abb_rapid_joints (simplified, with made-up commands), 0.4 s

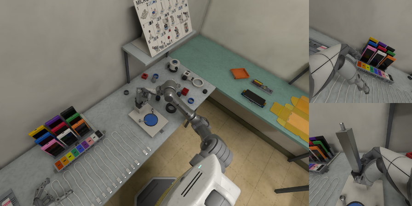R joints 17 38 4 121 64 -76 47, 606 -273 117, 2 71 -71, 100 -2 1, 31, tips 15 27 134, 26 73 136, 7 74 135, -12 47 60. L joints -23 81 -5 136 8 -19 134, 499 334 150, 39 -78 -50, -90 -44 0, 104, tips 9 10 133, 26 -112 135, 7 -113 135, -11 -44 71. Torso joints 683. Base. Camera 168 115 995, 35 -43 -83, -71 -70 7
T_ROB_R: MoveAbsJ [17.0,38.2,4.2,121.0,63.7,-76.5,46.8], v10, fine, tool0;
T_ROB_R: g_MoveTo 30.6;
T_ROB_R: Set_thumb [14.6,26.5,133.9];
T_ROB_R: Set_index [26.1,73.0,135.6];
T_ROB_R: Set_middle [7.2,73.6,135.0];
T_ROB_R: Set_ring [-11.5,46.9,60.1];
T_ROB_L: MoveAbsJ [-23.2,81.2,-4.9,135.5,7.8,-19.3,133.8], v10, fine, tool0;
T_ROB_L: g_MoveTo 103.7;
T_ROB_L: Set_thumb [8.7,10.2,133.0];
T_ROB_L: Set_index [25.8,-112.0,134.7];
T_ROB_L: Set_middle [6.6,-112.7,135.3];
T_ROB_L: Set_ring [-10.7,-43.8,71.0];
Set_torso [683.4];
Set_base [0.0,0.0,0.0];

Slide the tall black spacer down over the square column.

T_ROB_R: MoveAbsJ [17.2,38.7,4.7,121.0,64.4,-76.9,46.9], v10, fine, tool0;
T_ROB_R: g_MoveTo 34.9;
T_ROB_R: Set_thumb [14.3,23.4,133.9];
T_ROB_R: Set_index [26.3,75.2,135.6];
T_ROB_R: Set_middle [7.0,75.9,135.0];
T_ROB_R: Set_ring [-11.1,46.3,60.2];
T_ROB_L: MoveAbsJ [-23.2,81.2,-4.9,135.6,7.8,-19.3,133.8], v10, fine, tool0;
T_ROB_L: Set_thumb [8.6,9.9,133.1];
T_ROB_L: Set_middle [6.6,-112.1,135.3];
T_ROB_L: Set_ring [-10.7,-43.7,70.7];
Set_base [-0.1,0.0,0.0];
